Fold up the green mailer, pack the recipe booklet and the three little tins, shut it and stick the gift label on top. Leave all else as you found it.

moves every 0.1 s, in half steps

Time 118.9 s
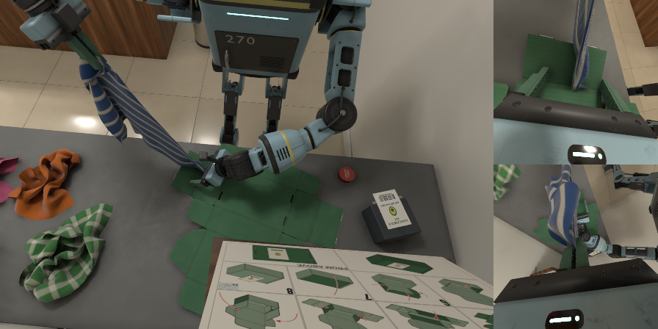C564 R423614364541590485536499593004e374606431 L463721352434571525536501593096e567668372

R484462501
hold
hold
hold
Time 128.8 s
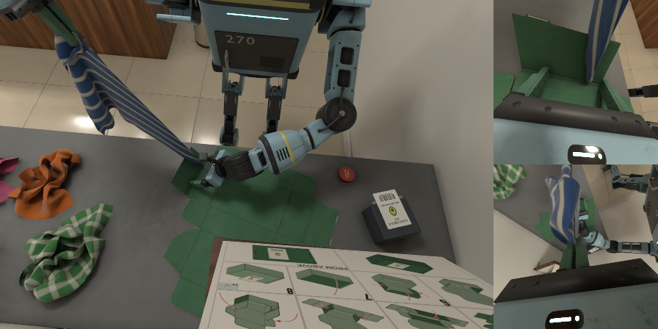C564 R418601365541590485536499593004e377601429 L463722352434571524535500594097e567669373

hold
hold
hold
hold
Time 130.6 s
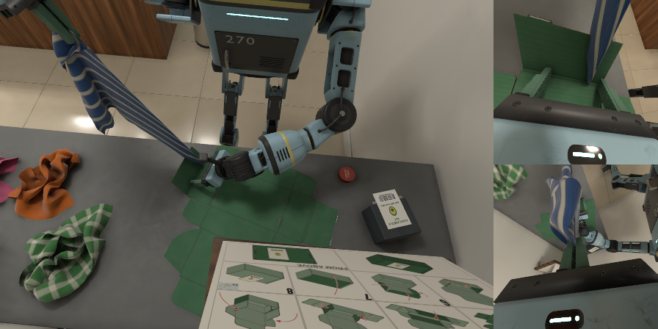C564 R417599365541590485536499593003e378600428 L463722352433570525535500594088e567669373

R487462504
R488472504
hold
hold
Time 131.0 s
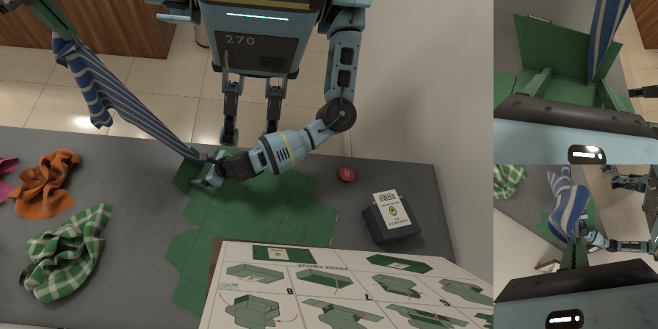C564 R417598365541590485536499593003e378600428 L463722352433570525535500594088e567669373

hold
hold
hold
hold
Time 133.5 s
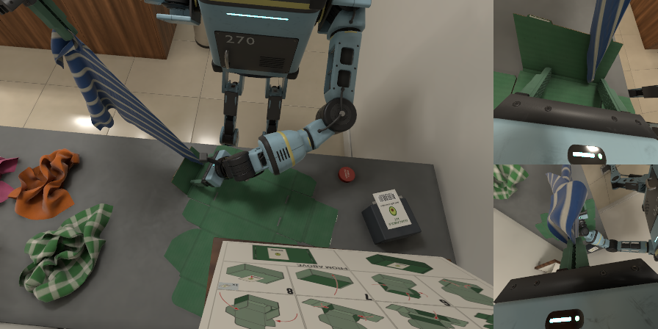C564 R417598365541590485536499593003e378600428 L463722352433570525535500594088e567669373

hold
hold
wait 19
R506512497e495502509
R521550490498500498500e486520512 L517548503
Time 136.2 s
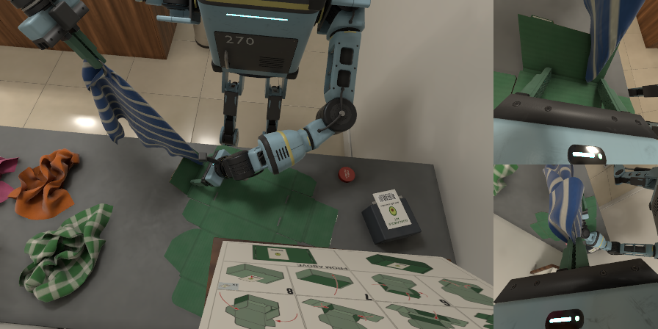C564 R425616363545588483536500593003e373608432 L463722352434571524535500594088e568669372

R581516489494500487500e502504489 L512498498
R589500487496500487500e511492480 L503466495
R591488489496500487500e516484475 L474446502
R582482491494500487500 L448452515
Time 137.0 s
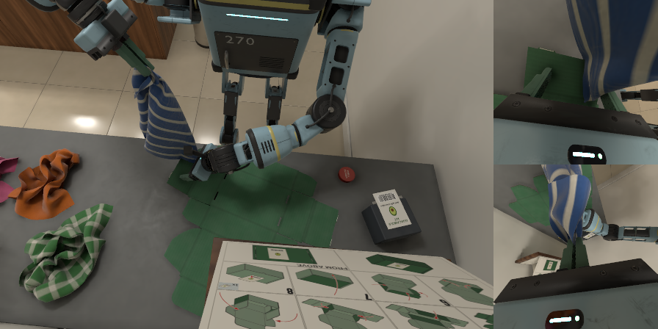C564 R450615360556580479536500593003e376606426 L454719354437574524535500594087e559666372

L502546500
R498494500 L504550499e491516510
R494458499499500496500 L506544499
R487428496
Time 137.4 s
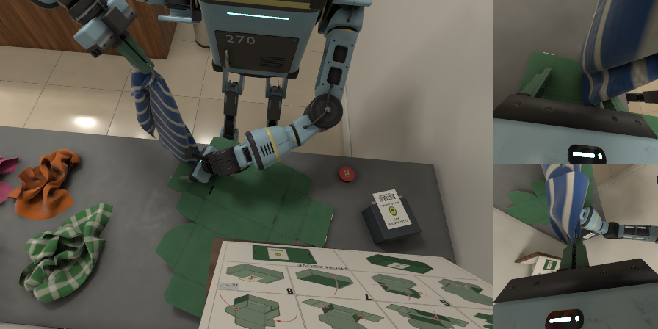C564 R450612361556580479536500593004e377605426 L454722354436573524535500594087e557667373

R487444494499500496500
R493474495497500496500
hold
R498488498
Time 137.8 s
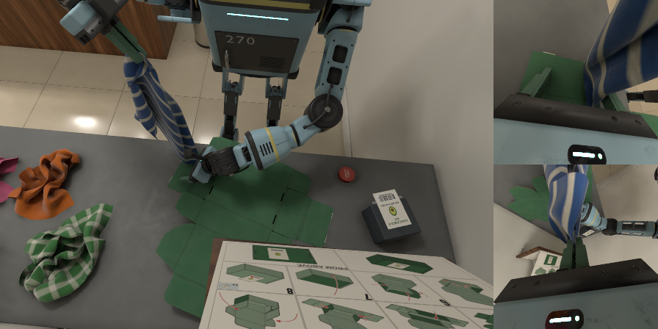C564 R449606361557580479535500593004e378603425 L454722354437574524535500594087e557667373

hold
hold
hold
hold
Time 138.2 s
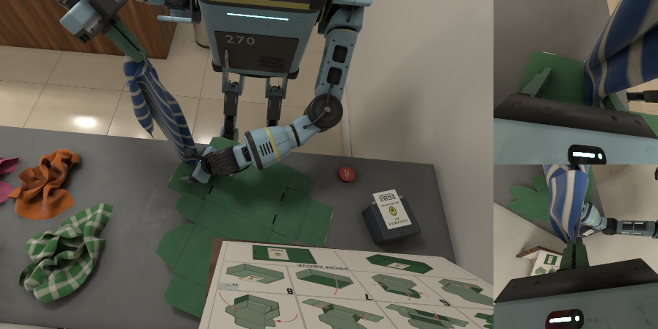C564 R449606361557579478536500593004e378603425 L454722354437574523535500594087e557667373

hold
hold
hold
hold
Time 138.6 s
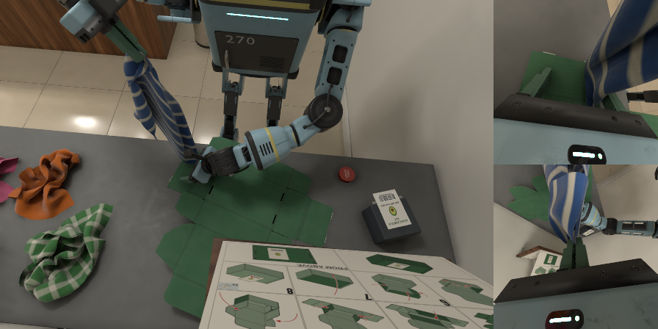C564 R449606361557579478536500593004e378603425 L454722354437574523535500594087e557667373

hold
hold
hold
hold
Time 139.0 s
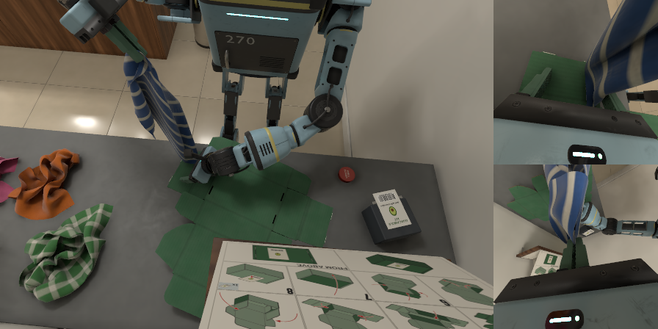C564 R449606361557579478536500593004e378603425 L454722354437574523535500594087e557667373

hold
hold
hold
hold
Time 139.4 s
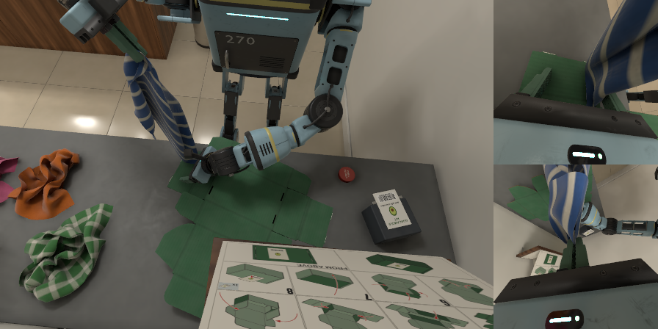C564 R449606361557579478536500593004e378603425 L454722354437574523535500594087e557667373

hold
hold
hold
hold
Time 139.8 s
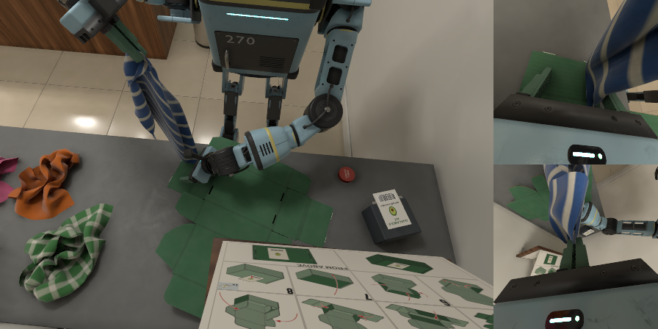C564 R449606361557579478536500593004e378603425 L454722354437574523535500594087e557667373

hold
hold
hold
hold
hold
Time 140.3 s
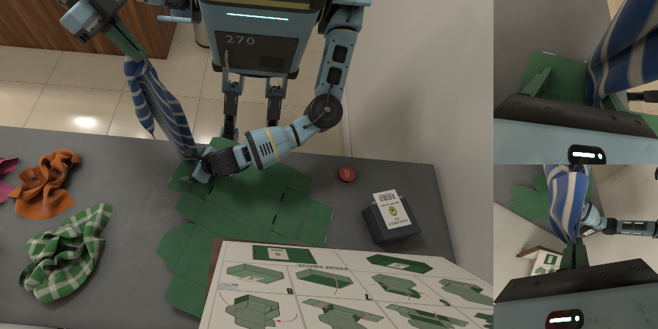C564 R449606361557579478536500593004e378603425 L454722354437574523535500594087e557667373

hold
R489452498 L505544503
R485418496e521462494 L505546503
R489432498
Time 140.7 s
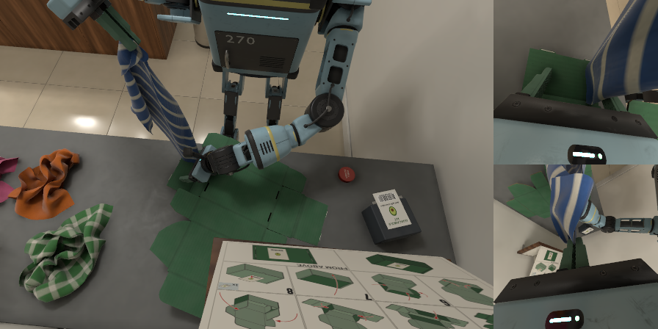C564 R448597361556580479535500594003e381599424 L454720354437574523535500594087e557665372

R499518496500500500500 L498508498500500500500
L497504496
hold
hold
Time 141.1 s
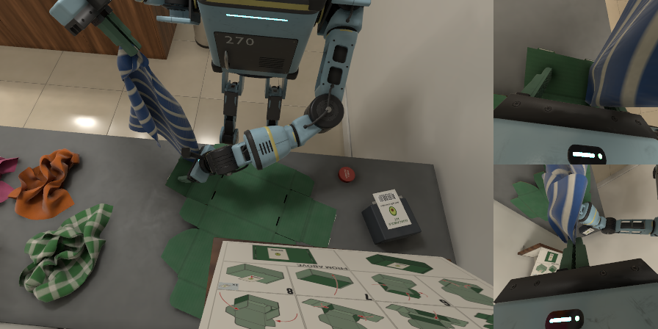C564 R448601360557580479535500594003e380600424 L453718353437574523534500594087e557665372

hold
hold
hold
hold
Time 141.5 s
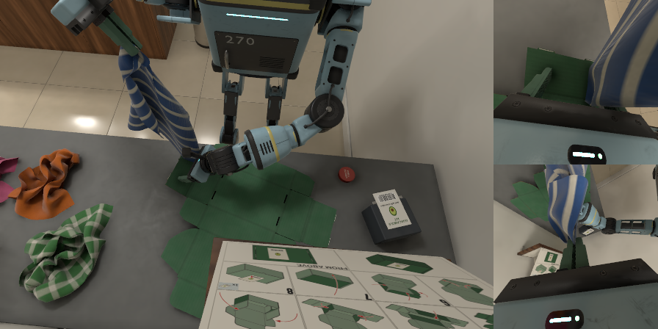C564 R448601360556580479535500594003e380600424 L453718353436573523534500594087e557665372

hold
hold
hold
hold
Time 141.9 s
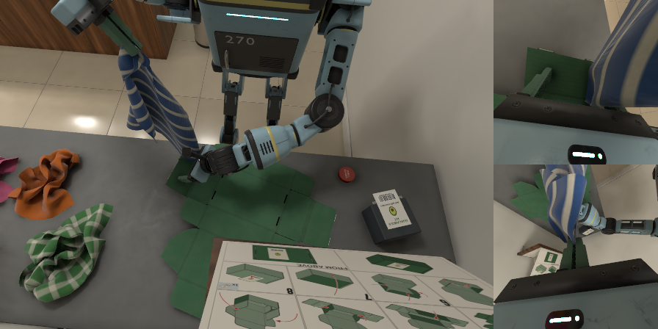C564 R448601360556580479535500594003e380600424 L453718353436573523534500594087e557665372

hold
hold
hold
hold
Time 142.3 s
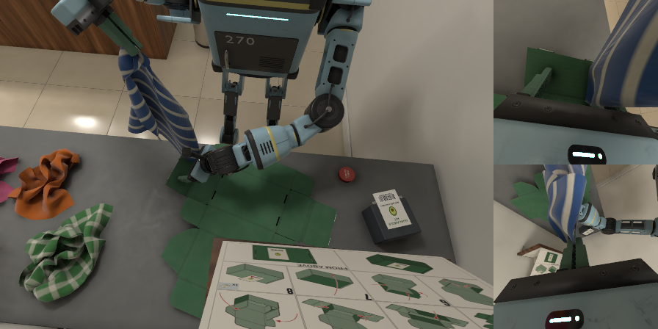C564 R448601360556580479535500594003e380600424 L453718353436573523534500594087e557665372

hold
hold
hold
hold
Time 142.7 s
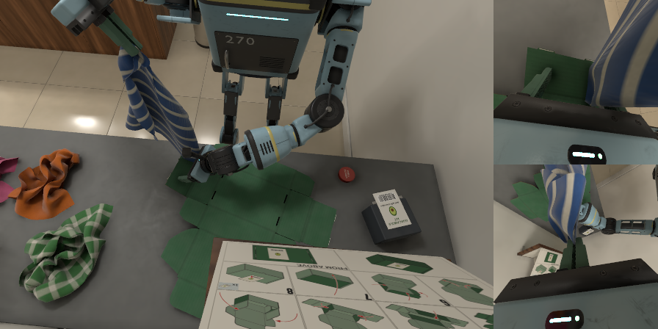C564 R448601360556580479535500594003e380600424 L453718353436573523534500594087e557665372

hold
hold
hold
hold
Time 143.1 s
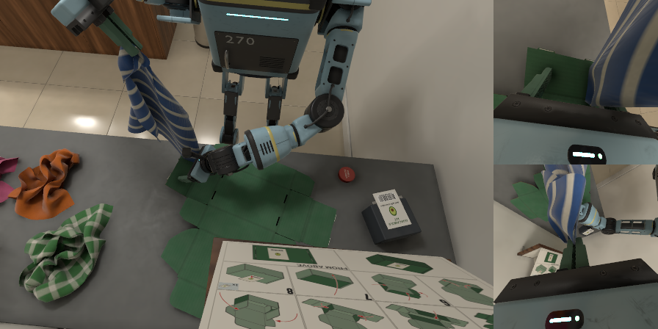C564 R448601360556580479535500594003e380600424 L453718353436573523534500594087e557665372

hold
hold
hold
hold
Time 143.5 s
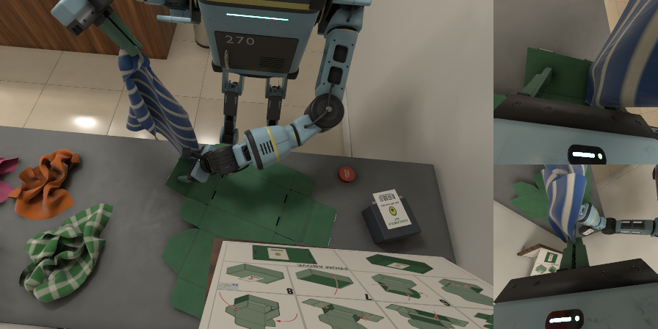C564 R448601360556580479535500594003e380600424 L453718353436573523534500594087e557665372

hold
hold
hold
hold
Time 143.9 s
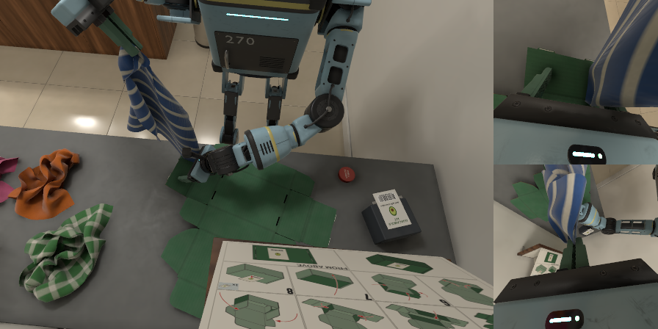C564 R448601360556580479535500594003e380600424 L453718353436573523534500594087e557665372

hold
hold
hold
hold
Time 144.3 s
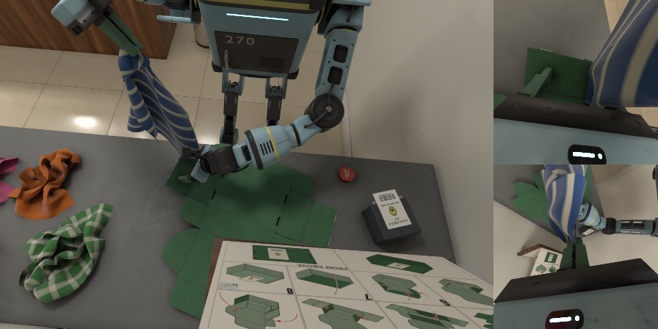C564 R448601360556580479535500594003e380600424 L453718353436573523534500594087e557665372

R494466501500500498510
R490442502500500498503
R492456501
L500498500
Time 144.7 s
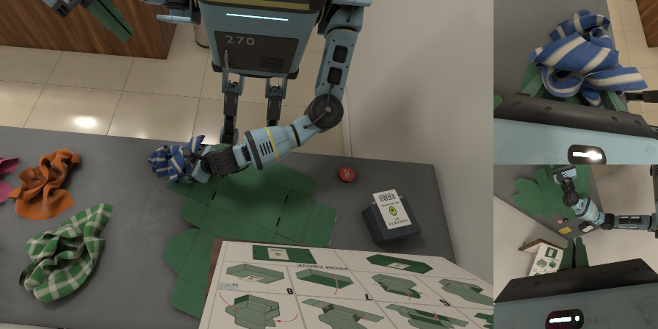C564 R447593361557579479535500594003e382597423 L454720353437574523535500594087e557666372

hold
hold
hold
hold
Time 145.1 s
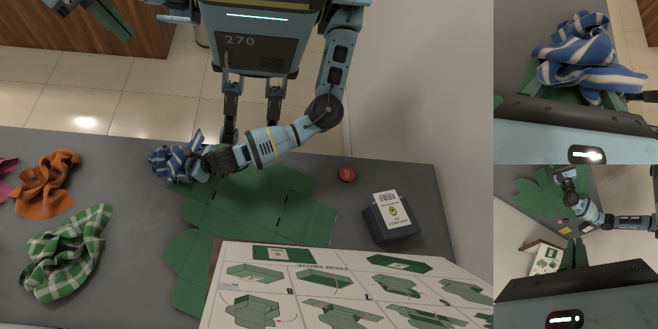C564 R447593361557579479535500594003e382597423 L454720353437574523535500594087e558666372

hold
hold
hold
hold
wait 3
